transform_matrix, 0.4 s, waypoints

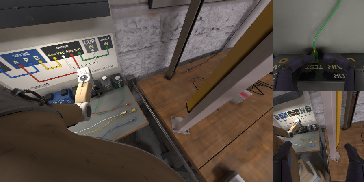R 242 -254 544, 45 78 -44, 76 -59 -27, 126, tips 0 -74 146, 0 74 147. L 348 546 55, 4 3 -100, -82 57 -1, 17, tips 0 18 130, 0 -16 131. Base. Head 27 51. Camera 82 35 671, 56 29 -78, 45 -89 0
right matrix: 0.467 0.760 0.453 0.242 0.212 -0.593 0.777 -0.254 0.859 -0.267 -0.438 0.544; gripper: 0.126; thumb: 0.000 -0.074 0.146; index: 0.000 0.074 0.147
left matrix: -0.573 -0.818 0.039 0.348 -0.818 0.574 0.033 0.546 -0.049 -0.013 -0.999 0.055; gripper: 0.017; thumb: 0.000 0.018 0.130; index: 0.000 -0.016 0.131
base: 0.000 0.000 0.000
head: 0.472 0.888

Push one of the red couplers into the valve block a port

right matrix: 0.466 0.760 0.454 0.241 0.210 -0.593 0.777 -0.255 0.859 -0.267 -0.436 0.544
left matrix: -0.301 -0.914 0.271 0.282 -0.877 0.377 0.298 0.556 -0.375 -0.148 -0.915 0.084; gripper: 0.016; thumb: 0.000 0.017 0.130
